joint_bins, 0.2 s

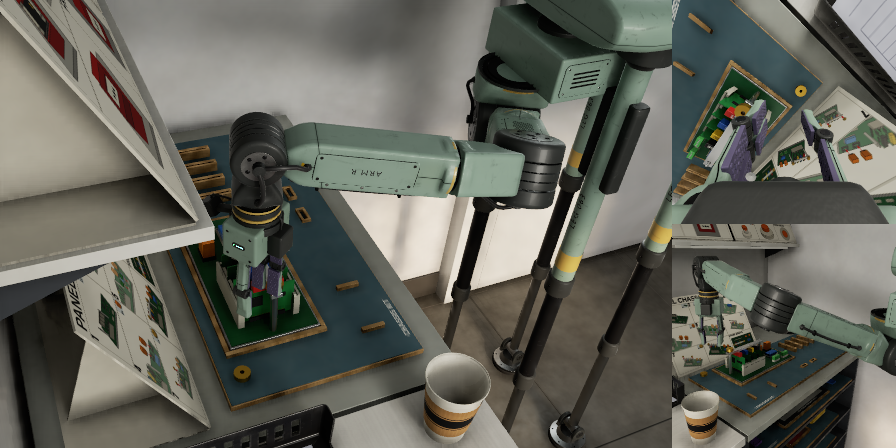R joints -62 112 88 78 69 97 35, 762 201 159, 0 -1 -100, 79 61 -1, 45. Torso joints 557. Base. Camera 1024 915 932, -36 -68 -64, -91 41 8

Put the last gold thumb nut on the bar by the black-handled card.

133 130 139 120 125 123 59 95 128 128 128 128
